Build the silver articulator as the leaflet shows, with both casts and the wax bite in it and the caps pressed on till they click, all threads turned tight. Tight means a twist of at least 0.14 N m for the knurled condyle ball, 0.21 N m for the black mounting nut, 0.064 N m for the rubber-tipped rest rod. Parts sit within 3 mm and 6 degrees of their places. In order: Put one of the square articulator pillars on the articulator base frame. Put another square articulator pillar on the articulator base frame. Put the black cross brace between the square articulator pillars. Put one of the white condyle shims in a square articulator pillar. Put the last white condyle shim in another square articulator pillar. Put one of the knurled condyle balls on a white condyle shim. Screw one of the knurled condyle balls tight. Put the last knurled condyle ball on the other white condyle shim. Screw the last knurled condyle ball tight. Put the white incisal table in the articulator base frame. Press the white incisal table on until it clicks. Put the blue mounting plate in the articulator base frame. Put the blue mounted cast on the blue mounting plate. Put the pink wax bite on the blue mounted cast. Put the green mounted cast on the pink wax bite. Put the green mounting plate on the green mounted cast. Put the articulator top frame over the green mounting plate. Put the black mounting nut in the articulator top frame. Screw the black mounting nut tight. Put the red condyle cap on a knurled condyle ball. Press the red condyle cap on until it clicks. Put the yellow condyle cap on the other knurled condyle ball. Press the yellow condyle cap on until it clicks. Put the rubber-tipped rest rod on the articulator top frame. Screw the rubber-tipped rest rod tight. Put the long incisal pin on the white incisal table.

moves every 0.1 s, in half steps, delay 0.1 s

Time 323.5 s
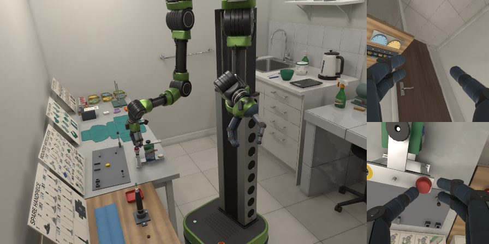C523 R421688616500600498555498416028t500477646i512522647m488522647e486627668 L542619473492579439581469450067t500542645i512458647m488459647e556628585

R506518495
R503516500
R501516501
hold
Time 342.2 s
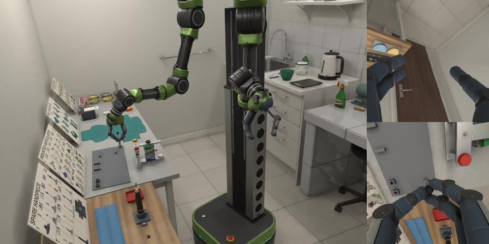C523 R406673613500600499598500518000t500491645i512511647m488502644e489622672 L564619490492579439581469450067t500542645i512458647m488459647e578628601

B445498499
B453498499
B464498500
B478499500
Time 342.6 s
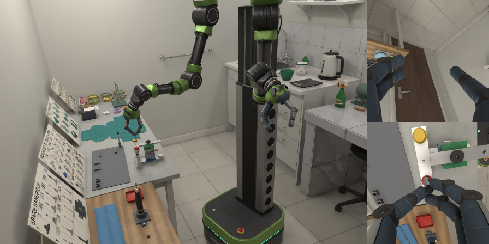C523 R422673626500600499598500517000t500491645i512511647m488502644e505621684 L581619502492579439581469449067t500542645i512458647m488459647e594628613

B491500500
hold
hold
hold
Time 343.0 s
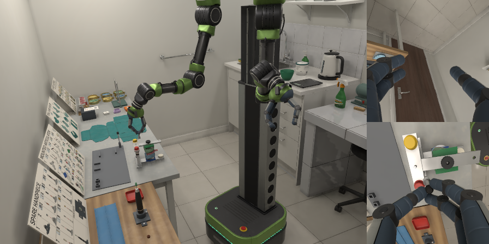C523 R423674626500600500598500517000t500491645i512511647m488502644e507621685 L581619503492579439580469449067t500542645i512458647m488459647e596628614

hold
hold
hold
hold
